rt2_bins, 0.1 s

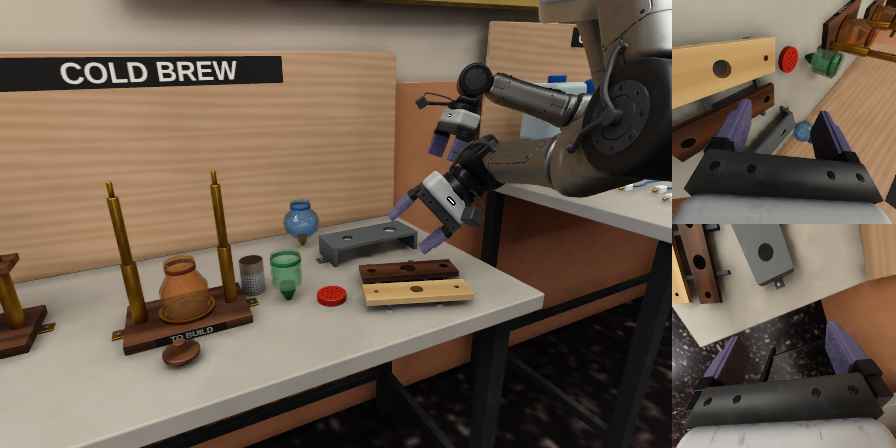R 253 -77 215, 26 22 -94, 62 -79 -1, 94. L 248 234 130, 67 31 -68, 65 21 73, 74. Camera 68 888 386, 43 -84 -34, -90 -44 -3

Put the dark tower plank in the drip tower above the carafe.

0 128 128 128 128 128 128 0 122 118 125 145 134 115 55
